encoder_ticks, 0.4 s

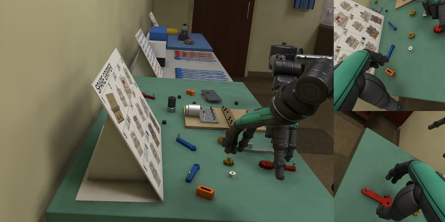R joints 97 38 -84 116 87 -58 1, 421 41 59, -1 -1 -100, 22 97 -1, 59, tips 15 10 125, 24 84 126, 6 84 125, -10 41 66, -21 39 60. L joints 77 58 -44 94 97 -82 -30, 553 244 132, 0 -1 -100, -49 87 -1, 96, tips 15 12 123, 21 -106 124, 4 -106 125, -13 -107 122, -28 -104 102. Torso joints 179. Base. Camera 751 840 446, -2 -94 -35, -100 0 5
3147,2479,1095,3372,3038,1389,2062,59,15,10,125,24,84,126,6,84,125,-10,41,66,-21,39,60,2922,2707,1548,3115,3151,1110,1710,96,15,12,123,21,-106,124,4,-106,125,-13,-107,122,-28,-104,102,179,0,0,2048

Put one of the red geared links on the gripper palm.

3136,2479,1089,3370,3030,1399,2048,59,15,10,125,24,83,126,6,84,125,-10,41,66,-21,39,60,2921,2707,1548,3115,3151,1110,1710,96,15,12,123,21,-106,124,4,-106,125,-13,-107,122,-28,-104,102,179,0,0,2048
